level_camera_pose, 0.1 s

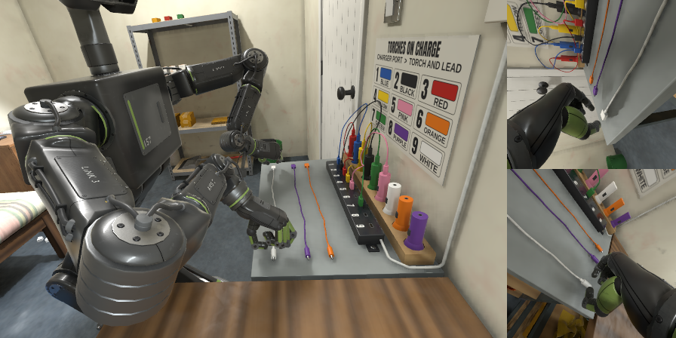R -3 424 433, 0 97 -26, 100 -2 -7, 11, tips 17 28 106, 17 65 108, 6 43 74, -10 40 66, -22 39 60. L 27 408 871, 11 71 70, -99 7 8, 12, tips 15 -28 124, 15 -66 125, 6 -43 74, -10 -41 66, -21 -39 60. Base. Camera 1241, -5 44 90, 99 11 0
R499606358500597474600498493011t500500500i500500500m500500500r500500500l500500500 L507602468511571570401507508012t500500500i500500500m500500500r500500500l500500500 B500500500

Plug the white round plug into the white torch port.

R499607358500597474600498493011i500500499 L507603468511571570401507508011
